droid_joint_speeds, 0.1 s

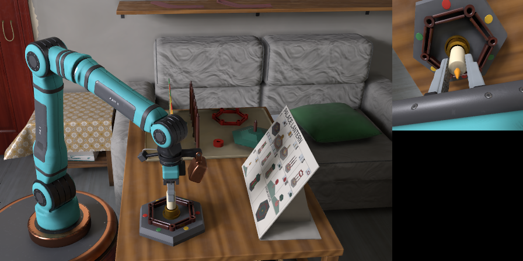R joints 25 4 102 0 73 -42, 634 -266 107, 0 0 -100, -29 96 0, 26. Base. Camera 944 -1379 931, -18 87 -46, 98 21 0

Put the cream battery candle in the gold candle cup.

[0.00, 0.01, 0.07, 0.00, -0.08, 0.00, 1.00, 0.000, 0.000, 0.00]
